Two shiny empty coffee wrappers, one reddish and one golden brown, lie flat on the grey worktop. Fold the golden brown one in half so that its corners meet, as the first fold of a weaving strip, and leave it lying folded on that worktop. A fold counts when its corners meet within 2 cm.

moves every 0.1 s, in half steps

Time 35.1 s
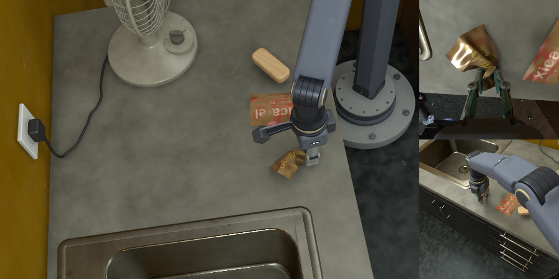C561 R507790393500600500477500597018e530707459

R500500500500500500490
R500502500500500500493
R500502500500500500493
R500500500500500500493
R500500500500500500494
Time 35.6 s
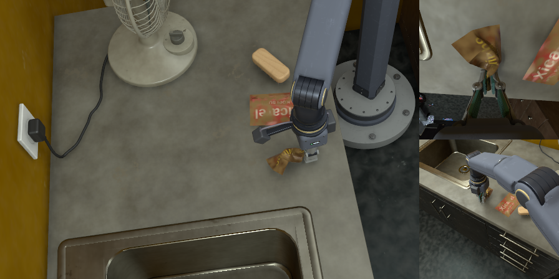C561 R507790393500600500477500597004e530707459

hold
hold
hold
R500500500500500500495
hold
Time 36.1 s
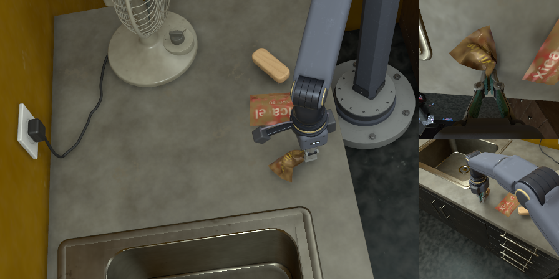C561 R507790393500600500477500597002e530707459

hold
hold
hold
R500500500498500500500
R502498500487500496500
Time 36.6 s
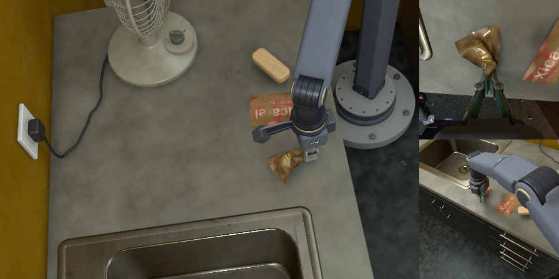C561 R507790393500600498477502597001e530707459

R502498500473500493500
R502498500467500492500
R502496500467500492500
R500496500467500492500
R500498500467500492500
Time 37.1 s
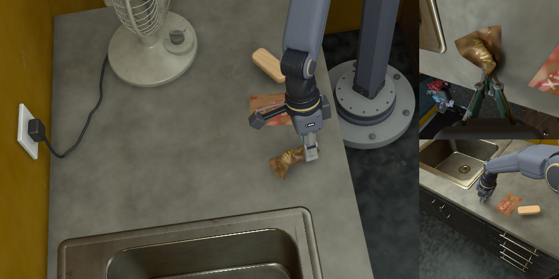C561 R507790393508594468478533592001e524694468

R500498500467500492500
R500498500469500492500
R500500500469500492500
R500502500467500492500
R500502502467500492500
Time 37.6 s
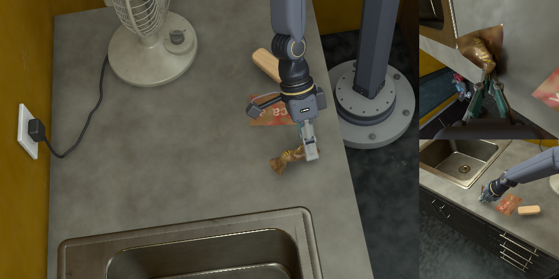C561 R508790393513579440482561577001e507693480

R500500502467498492500
R500500500467498492500
R498498498469500492514
R499490496481500494500
R499484494492500497526
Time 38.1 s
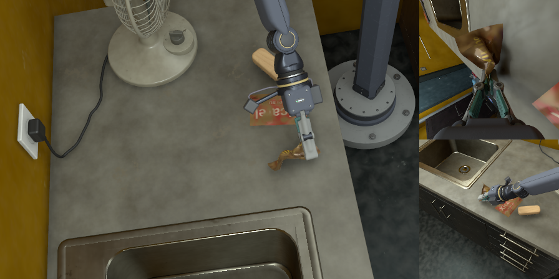C561 R508788392518562423485579560003e485709494

R503486492
R501488492500500500528
R501492494
hold
hold
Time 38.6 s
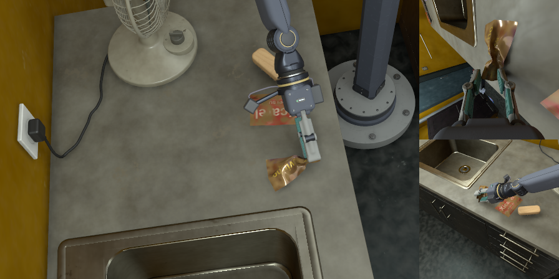C561 R508786391518562423486579560034e486707494

R502502500502500500512
R503502496516500503500
R501500492530500505521
R502500488535500508500
R502500488535500508516
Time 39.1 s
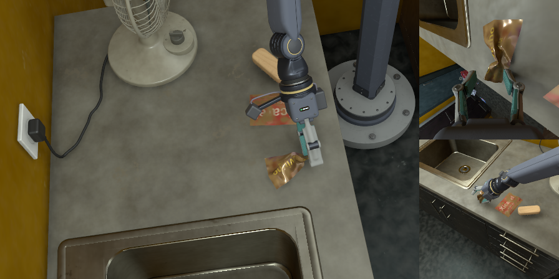C561 R508786389515577438482563575058e502695483

R502500490535500508500
R501504492535500508510
R500508498535500510500
R499512506535502510500
R498512512535502508500
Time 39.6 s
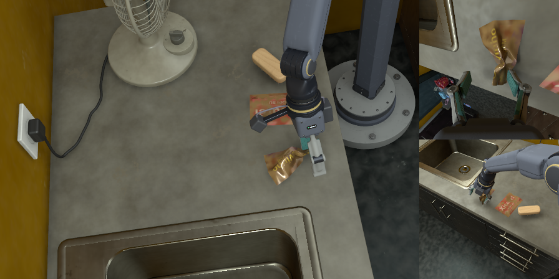C561 R509788389508594468479533592072e525694468

R495512515533500508500
R496508511521500506500
hold
hold
hold
R500484502500502500500
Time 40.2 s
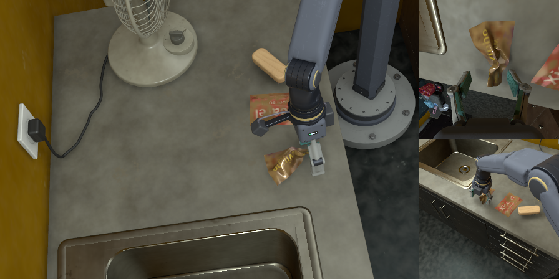C561 R508789391505598480478521595071e529699464

R500466502500508500500
R499456504502520498500
R499454506505534497460
R497462504507554495460
R495478505509572494460
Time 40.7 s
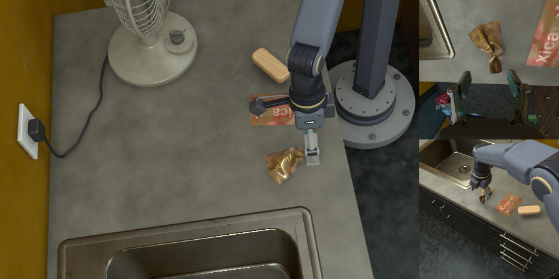C561 R507778392502598482506518598071e533694466

R497490506511580494500
R495496507511582494464
R490494508509582494500
R488490510511582494500
R486496510511582494500
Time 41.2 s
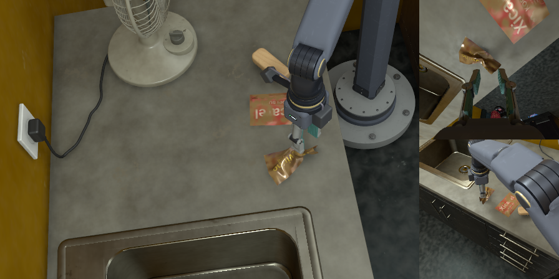C561 R505776394498600493575506566032e538698462

R484504507509578494500
R489508504507560495500
R493506503505538497500
R498504502502518498500
hold
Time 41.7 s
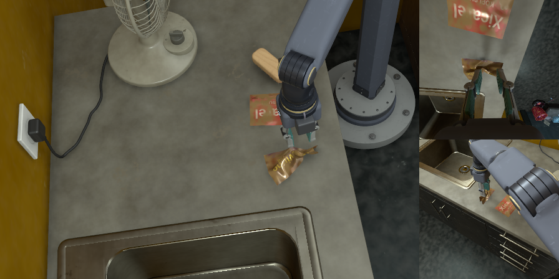C561 R503777395500600500597500523030e537703459

R500500500
hold
R498500500500498500510
R496502497500482500500
R493502495500462500529
R487504492500444500500
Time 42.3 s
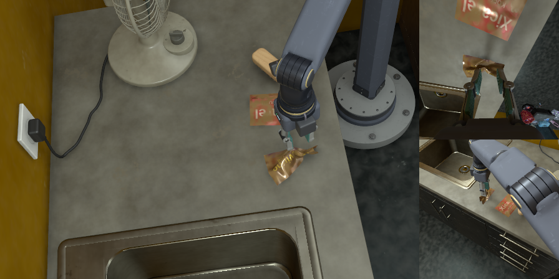C561 R502777394500600500591500542033e536704459

R484506489500430500540
R484506489500424502540
R486508489500424502540
R486510489500424500533
R486510489500424500500
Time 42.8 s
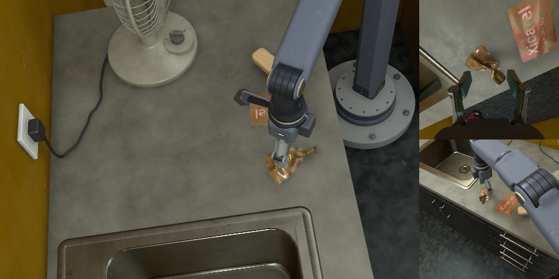C561 R497779391500600500539500592075e529709458

R486510489500424500500
R486512489500424500500
R486514489500424500500
R487516492500428500500
R493526495500456500500
